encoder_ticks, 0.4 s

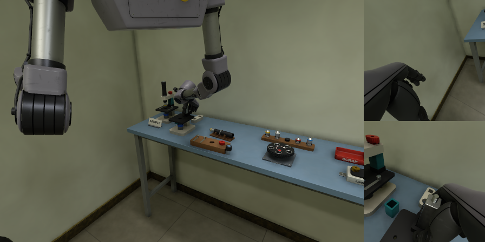R joints -7 9 78 -24 -46 94, 424 -406 99, 29 18 -94, 34 -94 -7, 28, tips 16 23 124, 22 66 126, 5 67 125, -12 43 56, -28 40 50. L joints -28 17 130 13 -64 3, 330 301 256, 0 -1 -100, -99 14 -1, 96, tips 15 12 123, 26 -105 124, 5 -106 125, -16 -106 122, -40 -102 103. Torso joints 681. Base. Camera -614 328 561, 77 -52 -37, -57 -82 -4
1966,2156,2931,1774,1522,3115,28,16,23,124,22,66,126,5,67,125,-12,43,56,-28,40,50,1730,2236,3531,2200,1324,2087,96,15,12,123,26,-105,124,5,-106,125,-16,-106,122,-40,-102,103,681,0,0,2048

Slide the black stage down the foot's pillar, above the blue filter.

1967,2156,2930,1778,1523,3113,32,16,20,124,22,68,126,5,69,125,-12,43,56,-27,40,51,1730,2237,3532,2201,1324,2088,96,15,12,123,26,-105,124,5,-106,125,-16,-106,122,-40,-102,103,681,0,0,2048
